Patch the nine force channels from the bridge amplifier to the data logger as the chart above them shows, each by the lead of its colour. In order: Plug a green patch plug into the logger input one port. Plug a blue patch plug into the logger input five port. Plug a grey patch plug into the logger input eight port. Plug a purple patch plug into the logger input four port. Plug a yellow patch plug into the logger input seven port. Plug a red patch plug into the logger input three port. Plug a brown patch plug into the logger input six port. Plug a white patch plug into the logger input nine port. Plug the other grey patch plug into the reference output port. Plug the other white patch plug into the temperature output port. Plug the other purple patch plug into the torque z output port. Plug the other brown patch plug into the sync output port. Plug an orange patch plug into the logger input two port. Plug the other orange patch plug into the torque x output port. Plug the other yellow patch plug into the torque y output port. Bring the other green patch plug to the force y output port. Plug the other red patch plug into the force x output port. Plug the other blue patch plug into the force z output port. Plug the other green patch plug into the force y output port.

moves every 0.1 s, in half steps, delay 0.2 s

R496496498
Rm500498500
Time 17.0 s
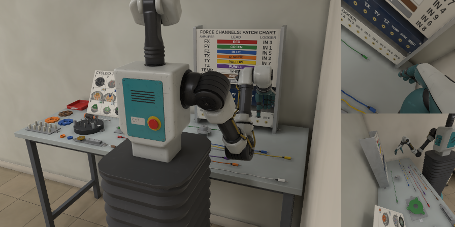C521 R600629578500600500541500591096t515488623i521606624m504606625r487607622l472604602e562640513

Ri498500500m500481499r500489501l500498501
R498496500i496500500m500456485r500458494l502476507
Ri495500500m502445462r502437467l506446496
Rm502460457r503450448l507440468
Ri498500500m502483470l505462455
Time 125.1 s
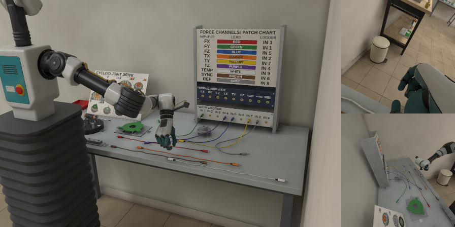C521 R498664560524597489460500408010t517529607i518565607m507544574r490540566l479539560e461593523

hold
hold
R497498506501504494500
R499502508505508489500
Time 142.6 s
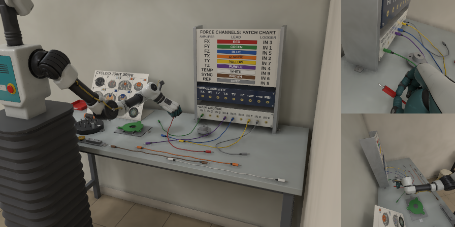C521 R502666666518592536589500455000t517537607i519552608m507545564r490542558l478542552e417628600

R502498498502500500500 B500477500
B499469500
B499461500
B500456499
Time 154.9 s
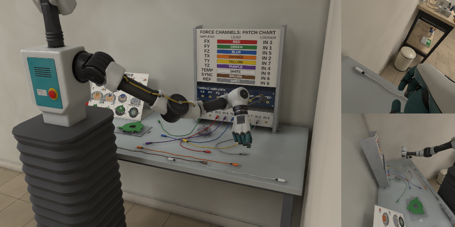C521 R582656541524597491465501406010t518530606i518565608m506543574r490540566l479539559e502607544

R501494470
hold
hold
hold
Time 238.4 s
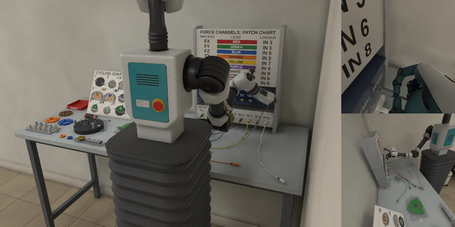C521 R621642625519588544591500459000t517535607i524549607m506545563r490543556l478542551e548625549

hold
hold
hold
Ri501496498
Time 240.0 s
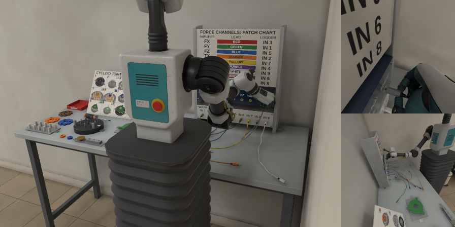C521 R622643628519588544591501459000t516539606i519549607m506545562r490543556l478542551e549623551

R498488502
R498494500t502503498i501497497m500499503r500499502l500499501
R498496500t501496500i499507500m500497505r500498506l501499502
R498494500t501491500i498514500m500497508l501498507
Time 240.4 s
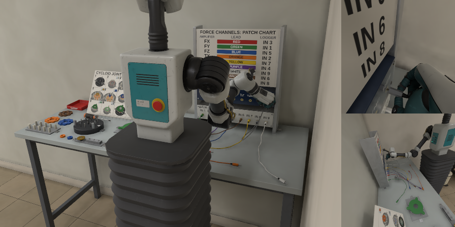C521 R622644629519588544591501460000t516539606i519549608m506545562r490543556l478542551e549623551

Rt501490501i498514500m500499510r500499508
Rt501492501i498511500m500501509
Rt500497500i499504500m500502506r500499503l500500502
R498498496t500500499i500499500m500501505r500500501
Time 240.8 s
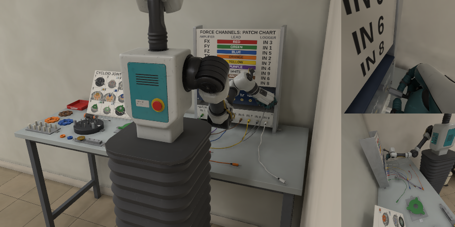C521 R622643629519587545591500460008t517530607i518563608m506542571r490540564l479539558e549623551

R497498494i500498500m499501505
R495496490t500501500l500500501
R495494488
R493492489
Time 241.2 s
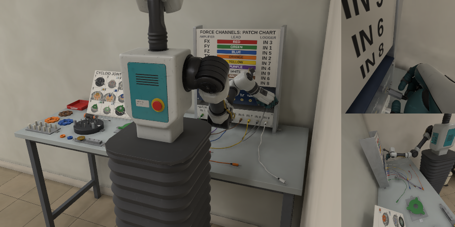C521 R622643629519588544591500460011t517529606i517565608m506544576r490540566l478539559e549623551

R495490488m500500499
R495490490m500500498
hold
Rm500500498
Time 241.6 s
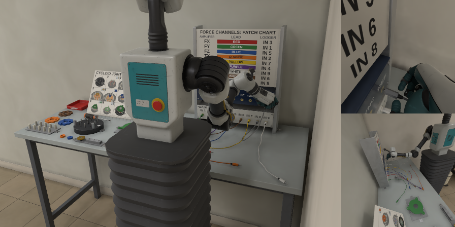C521 R621642627519588544591500460010t517529606i517565608m506544577r490540566l478539560e548625550

hold
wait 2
Rt500505500i500495500
hold
Ri501495500
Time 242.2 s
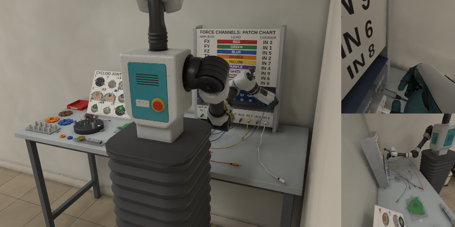C521 R621642626519588544591500460010t517529606i518564608m506544574r490540566l478539560e548625549

Ri501495500
Rt500501500i501495500
Rt500502500i500495500
Rt500503500i500495500
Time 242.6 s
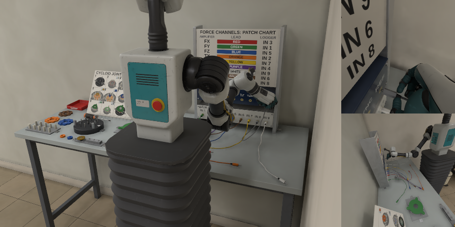C521 R621642626519588544591500460002t517534607i519558608m506543574r490540566l478539560e548625549

Rt500499499i500499499
Rt501502498i501497497m500500499r500500499l501500499
Ri501496497m500500497r500500497l501500497
Rt501504498
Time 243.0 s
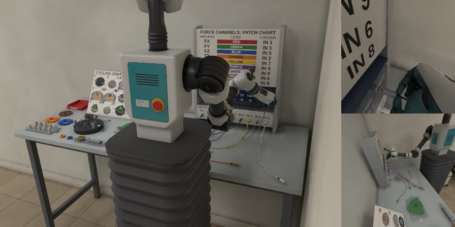C521 R621642626519588544591500460000t517535606i519555608m506543574r490540566l478539560e548625549

Rt500504498m500500497r500500497l501500497
Rt500505498i500496498m500500497r500500497l501500498
Rm500500497l500500498
Rm500500497r500500497l500500498
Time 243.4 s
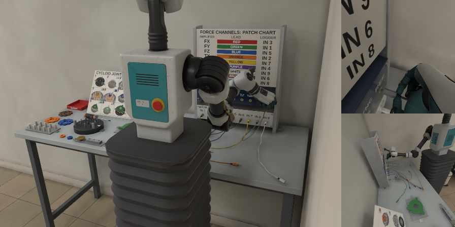C521 R621642626519588544591500460000t517535606i519554607m506544570r490540562l479540556e548625549

Rt501505498i501495498m500500497l500500498
Rm500500497r500501497l500501498
R496494500
R494492501m500500497r500501498l500501498
hold
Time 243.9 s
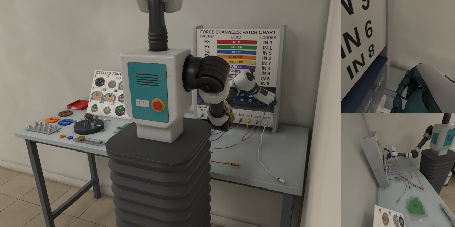C521 R621642626519588544591500459000t517535606i519554608m506544566r490541558l479540553e548625549

hold
Ri501494497m500501499r499501499l500501499
Rt500506497
Rr500501499
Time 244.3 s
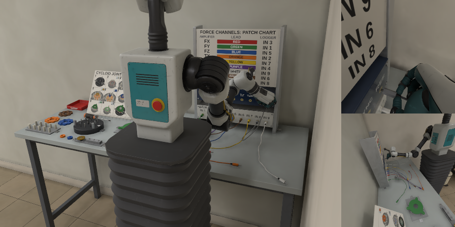C521 R621642626519588544591500459000t518535606i519554608m506544563r490541557l478541551e548625549

Rr500502499
R498496502t501506497
R499494506
R501494512t501507497i502493496
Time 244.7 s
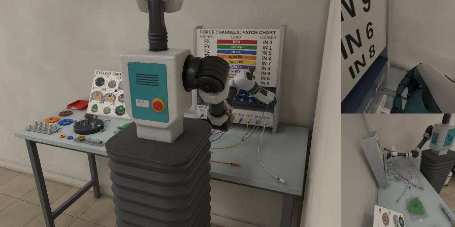C521 R621642626519588544591500459000t517536606i519554608m506545563r490543556l478542551e548625550

R503494516t501508497i502492496
R504496520t501508496i501491495
R504494522
R504496522
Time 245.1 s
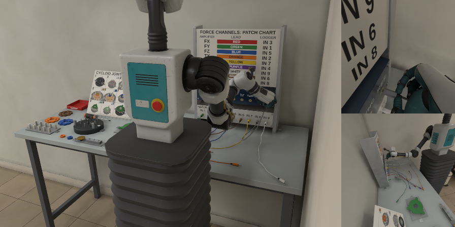C521 R621641627519588544591500459000t516536606i520554608m506545563r490543556l478542551e549624550

R504496520
hold
hold
R501496510
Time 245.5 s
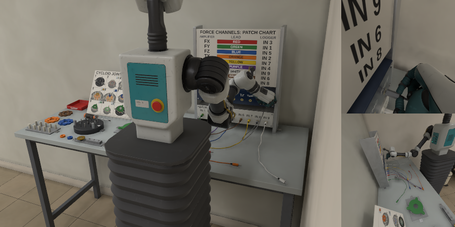C521 R622641628519588544591500459000t513536605i519554608m506545563r490543556l478542551e549622552

R499498510
R502498518
R504498526
R506496526
hold
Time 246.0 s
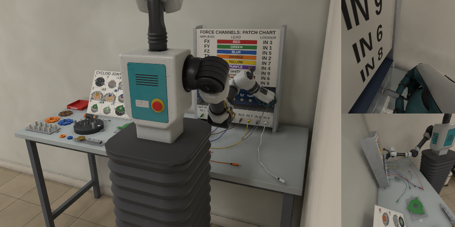C521 R622642629520588544591500459000t513536605i519555608m506545563r490543556l478542551e549622552

hold
R501496508
R498496500
R496496496
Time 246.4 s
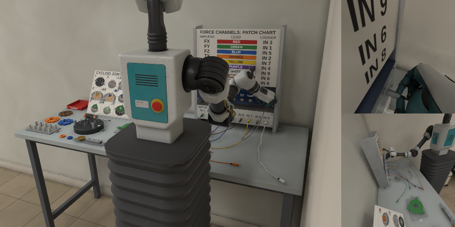C521 R622642629520588544591500459000t512536604i519555608m506545563r490543556l478542551e550621553

R496496496
R496496496
hold
R496494498
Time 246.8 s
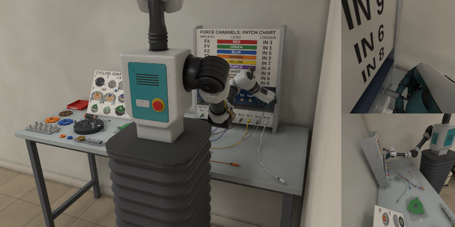C521 R622642629519587545591500460000t514536605i519554609m506545563r490543556l478542551e549623551

hold
Rt504507498i502492496
R498494500t504506498i501494496m500500501r500499501l500500501
R498496504t504501500i500500498m500499505r500498503l500500503
R501496508t503496501i499507499m500499506r500499505l500499505
Rt503494502i499509499m500499506r500498506l501498504
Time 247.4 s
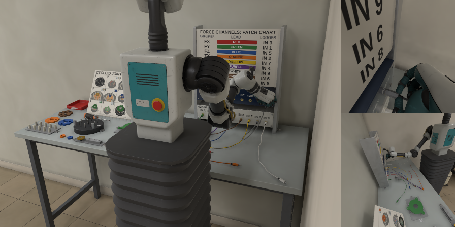C521 R622642629519588544591500460000t515536606i519555609m506544563r490543556l478542551e549623551

Rt502494502i499509499m500500506r500499504l500499503
R498498498t501497500i499504500m500500506
Rt500499499r500500502l500500502
Rr500500502
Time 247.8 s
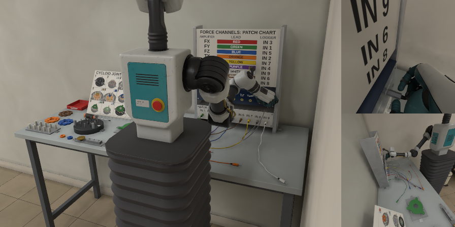C521 R622642630519588544591500460010t518529608i518565607m506543571r490541562l478540556e550622552

Rr500500502
R498490496r500500502l501500501
R499478492500500498500
R505462488501502494500
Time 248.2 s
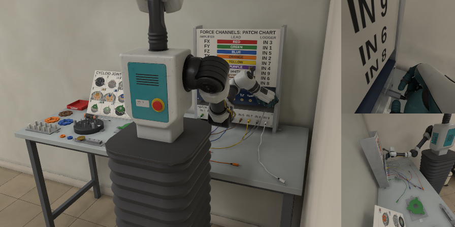C521 R622641629519588544591500460010t518529606i518565608m506543574r490541565l478540558e550622552

R510448481501502492500l500499501
R520432474503504488500
R529414467505506484500
R535404463506508481500
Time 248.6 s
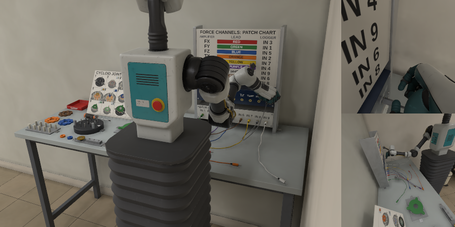C521 R624634627523586545591497459010t518529606i518565608m506543574r490541566l479540559e550622552

R538398456506508479500
R539396448506508477500
R535400447504510478500
R533400441504510478500
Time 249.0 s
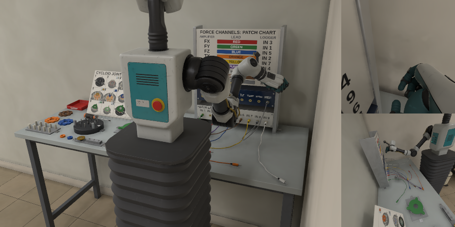C521 R633613618538580547587486453010t518529606i518565608m506543574r490541566l478539559e555622551

R529404439504510476500
R526404433506510475500
R524406430506512475500
R519408426504512476500
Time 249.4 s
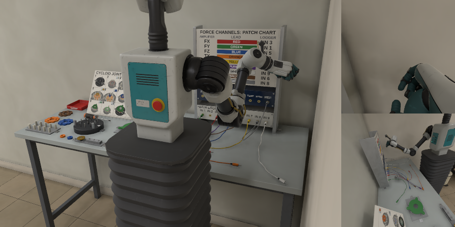C521 R640597608551573546582476448010t518529606i518565608m506543574r490541566l478539559e559621549

R515410422502512474500
R511414417501512472500
R504418415499512472500
R500422410497510472500
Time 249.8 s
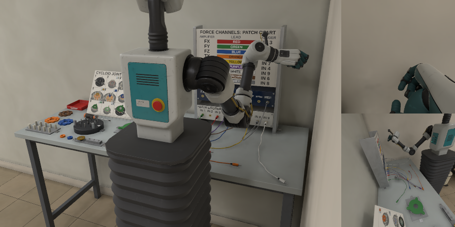C521 R645579593566562543572464441010t518529606i518565608m506543574r490541566l478539559e566621546

R494426406493510470500
R488438407489508469500
R480452409483504467500
R475472422475498470500
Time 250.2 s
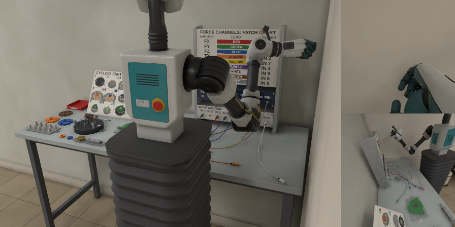C521 R645563573581547536558447438010t518529606i518565608m506543574r490541566l478539559e575623535

R475496442470492477500
R477522464464488483500
R480542484463484491500
R482558498464484497500
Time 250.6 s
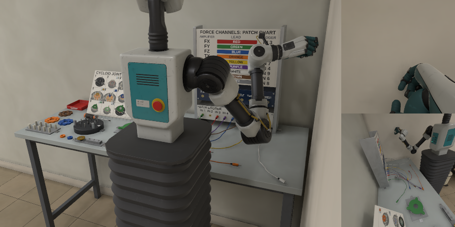C521 R642560561586539532550430450010t518529606i518565608m506543574r490541566l478539559e579628521

R484570503464482503500
R484582505465482507500
R487588507465480511500
R484594505465480513500
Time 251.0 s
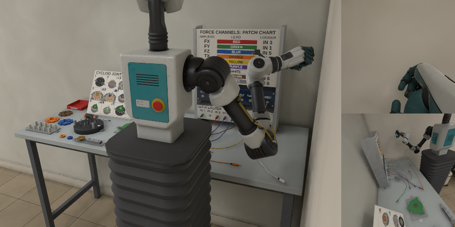C521 R639573560583546531554420475010t518529606i518565608m506543574r490541566l478539559e579632503

R484600501465480515500
R482606498468482519500
R481606494470484521500
R479610490470486521500
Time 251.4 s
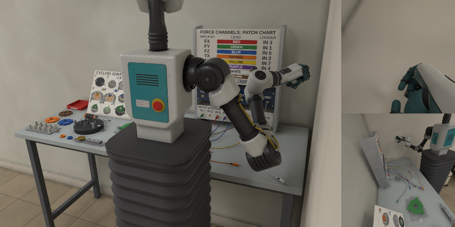C521 R636593560575560529562422502010t518529606i518565608m506543574r490541566l478539559e577633485

R476610484470486523500
R474610478470486525500
R473606472472488525500
R471606466474490524500
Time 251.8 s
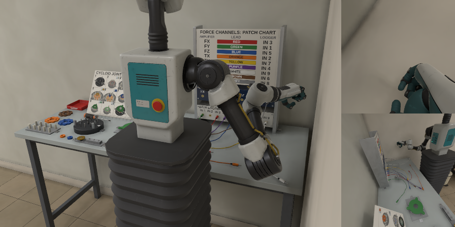C521 R631618556560577521573436525010t518529606i518565608m506543574r490541566l478539559e572631468

R469604463474492524500
R468600459476492524500
R466596453476494526500
R463592447476494526500
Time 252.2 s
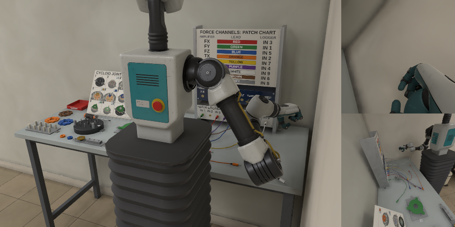C521 R626637549548587511579452538010t518529606i518565608m506543574r490541566l478539559e569629460

R461590445478496526500
R460588439478498526500
R458584438478498526500
R458576436480498524500
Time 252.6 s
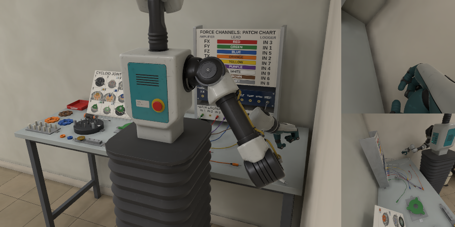C521 R619656538531595499584473546010t518529606i518565608m506543574r490541566l478539559e567623449

R460568437482500522500
R470548455486502517500
R484524477
hold
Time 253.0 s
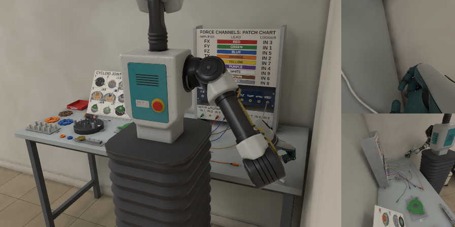C521 R610671524517598487587492549010t518529606i518565608m506543574r490541566l478539559e564618441

hold
hold
hold
R498498504
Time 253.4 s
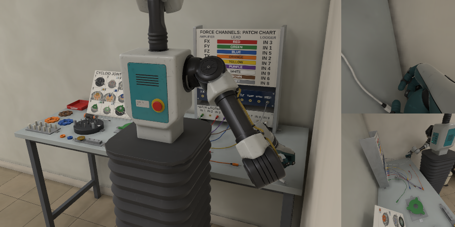C521 R609673522514598484587496549010t518529606i518565608m506543574r490541566l478539559e563617440

R499500508
hold
hold
R498498504
hold
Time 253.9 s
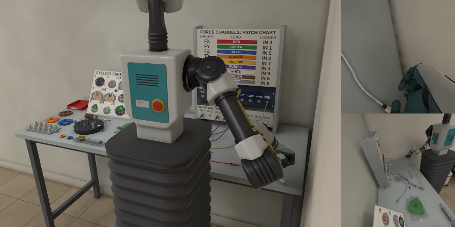C521 R609673523514598484587496549010t518529606i518565608m506543574r490541566l478539559e562618441

hold
R491508491496500504500
R486518479495500507500
R488516483495500507500
R493506495
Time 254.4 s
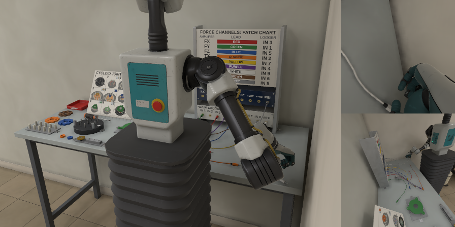C521 R608674522512598483587498549010t518529606i518565608m506543574r490541566l478539559e562618440

hold
hold
hold
R498510504500502500500
R496524504500504500500
